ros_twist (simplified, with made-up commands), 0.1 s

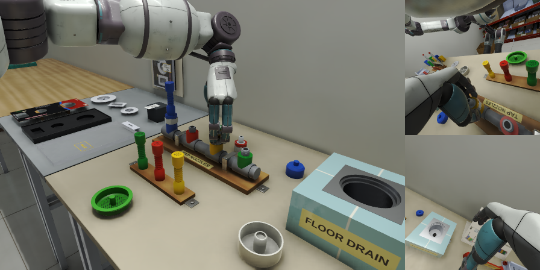R 693 0 356, 0 0 -100, 100 0 0, 119, tips 21 -14 152, 30 130 154, 6 130 155. L 721 461 98, 0 0 -100, 53 85 0, 31, tips 24 -30 154, 34 -81 154, 9 -82 155. Base. Camera 311 22 379, 57 69 -43, 77 -64 0

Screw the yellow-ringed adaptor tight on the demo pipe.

right_twist: {linear: {x: 0.000, y: 0.000, z: 0.000}, angular: {x: 0.00, y: 0.00, z: 0.00}}
right_gripper: {position: 0.119}
right_thumb: {thumb_x: 0.000, thumb_y: 0.000, thumb_z: 0.000}
right_index: {index_x: 0.000, index_y: 0.000, index_z: 0.000}
right_middle: {middle_x: 0.000, middle_y: 0.000, middle_z: 0.000}
left_twist: {linear: {x: 0.000, y: 0.000, z: 0.000}, angular: {x: 0.00, y: 0.00, z: 0.00}}
left_gripper: {position: 0.038}
left_thumb: {thumb_x: -0.001, thumb_y: 0.033, thumb_z: -0.005}
left_index: {index_x: 0.000, index_y: -0.036, index_z: 0.000}
left_middle: {middle_x: 0.000, middle_y: -0.032, middle_z: 0.000}
cmd_vel: {linear: {x: 0.000, y: 0.000}, angular: {z: 0.00}}
